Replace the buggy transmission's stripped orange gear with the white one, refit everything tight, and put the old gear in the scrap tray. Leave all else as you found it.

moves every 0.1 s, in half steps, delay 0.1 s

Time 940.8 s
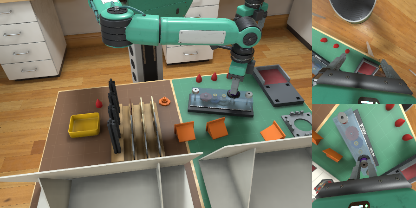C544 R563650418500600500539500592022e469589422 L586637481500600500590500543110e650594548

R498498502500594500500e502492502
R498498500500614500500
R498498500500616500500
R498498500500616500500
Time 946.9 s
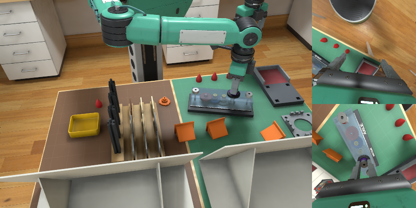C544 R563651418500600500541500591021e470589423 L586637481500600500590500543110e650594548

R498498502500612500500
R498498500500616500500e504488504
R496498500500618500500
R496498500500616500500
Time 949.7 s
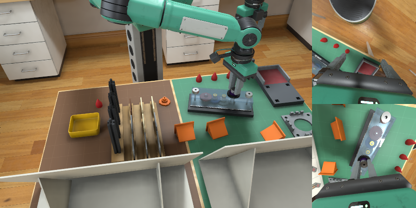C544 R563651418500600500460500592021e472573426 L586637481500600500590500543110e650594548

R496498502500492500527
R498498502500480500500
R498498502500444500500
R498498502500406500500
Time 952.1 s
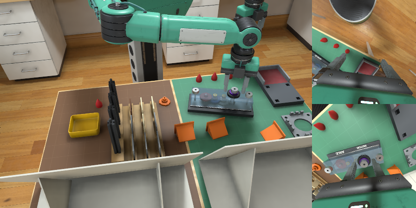C544 R563651418500600499599500484048e470587423 L586637481500600500590500543110e650594548

R498498502500384500500
R498498500500384500500e502506500
R498498500500384500500
R498498502500392500460
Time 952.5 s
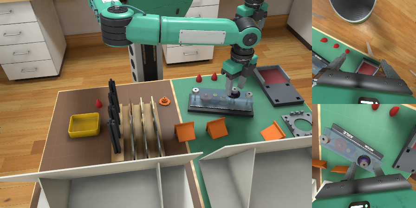C544 R563651418500600500578500563048e469589422 L586637481500600500590500543110e650594548

R496500502500434500460
R496498500500490500462
R498498502500552500500
R498498502500594500500
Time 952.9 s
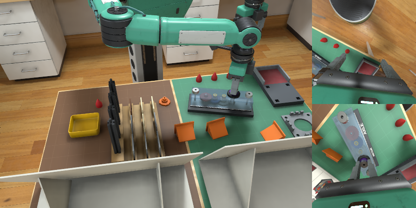C544 R563651418501600500541500591023e469590422 L586637481500600500590500543110e650594548

R498498502500612500500
R498498500500616500500e506488504
R498498500500618500500
R496498500500616500500
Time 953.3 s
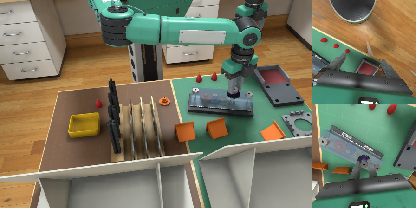C544 R563651418500600500592500540023e470588423 L586637481500600500590500543110e650594548

R496498500500618500500
R496498500500618500500
R496498500500616500500
R496498500500616500500
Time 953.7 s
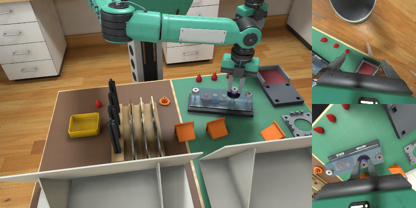C544 R563651418500600500591500458023e470586423 L586637481500600500590500543110e650595548

R496498500500618500500
R496498500500618500500
R496498502498616500500
R496498502498616500500e502488502
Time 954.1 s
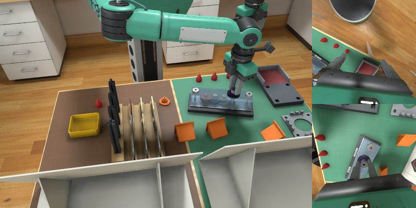C544 R563651418500600500530500405023e470585423 L586637481500600500590500543110e650595548

R494498502500616500500
R494498502500616500500
R494498502500616500500
R496498502500618500500e508482506
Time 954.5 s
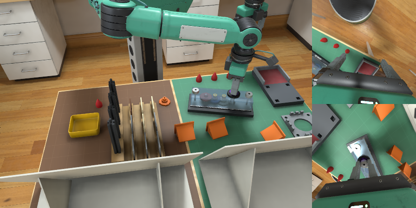C544 R563651418500600500450500414023e470583423 L586637481500600500590500543110e650594548

R496498502500616500500
R496498502500616500500
R496498502500616500500
R496498502500616500500
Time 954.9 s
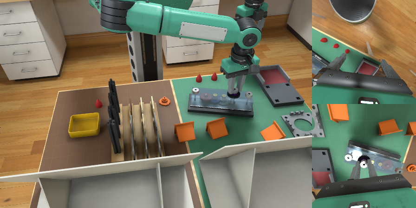C544 R563651418500600500402500480023e471579424 L586637481500600500590500543110e650594548

R496498502500616500500
R496498502500616500500
R496498502500618500500
R496498502500610500500
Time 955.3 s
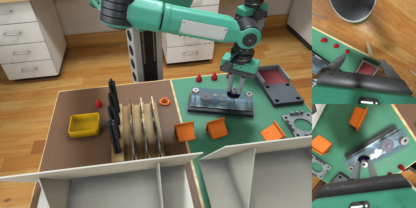C544 R563651418500600500419500559023e472576425 L586637481500600500590500543110e650594548

R496498502500570500500
R496498502500528500500
hold
hold
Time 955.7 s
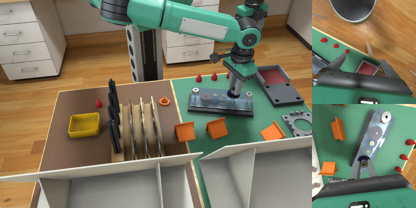C544 R563651418500600500460500592023e472574426 L586637481500600500590500543110e650594548

R498498502500492500525
R498498502500480500500
R498498502500448500500
R496498500500414500500
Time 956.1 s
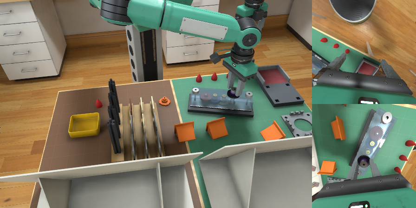C544 R563651418500600500455500589046e472574426 L586637481500600500590500543110e650594548

R496498500500396500500
R498498500500392500500
R498498502500392500500
R498498502500392500500e504514498
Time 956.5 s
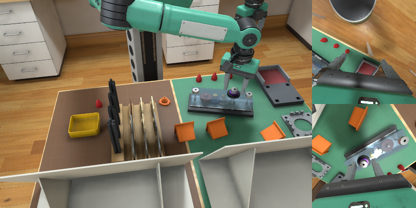C544 R563651418500600500409500541048e471578425 L586637481500600500590500543110e650594548

R498498502500390500500
R498498500500392500500
R496500500500392500500
R498498500500392498500
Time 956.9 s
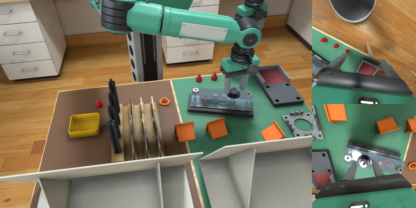C544 R563651418500600500406500466048e471580424 L586637481500600500590500543110e650594548

R498498502500392498500
R498498502500392500500
R496498502500392500500
R498498500500392500500e502508500
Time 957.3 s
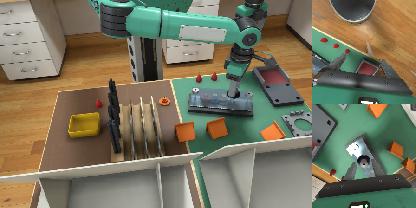C544 R563651418500600500457500410048e470583423 L586637481500600500590500543110e650594548

R498498500500392500500
R498498502500392500500
R498498502500392500500
R496500500500394500500
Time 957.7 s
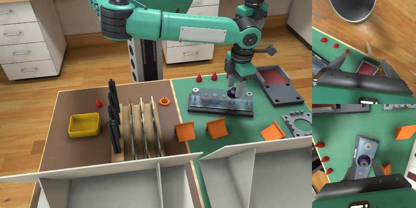C544 R563651418500600500533500406048e470585423 L586637481500600500590500543110e650594548

R498498500500392500500
R498498500500392500500
R498498502500392500500
R498498502500392500500
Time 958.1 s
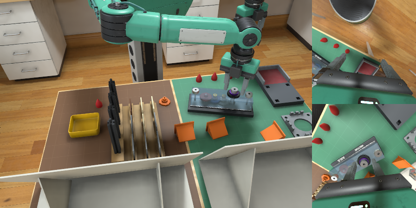C544 R563651418500600500590500456048e470587423 L586637481500600500590500543110e650594548

R498498502500392500500e502506500
R496498502500400500460
R496498500500442500460
R498500500500492500460
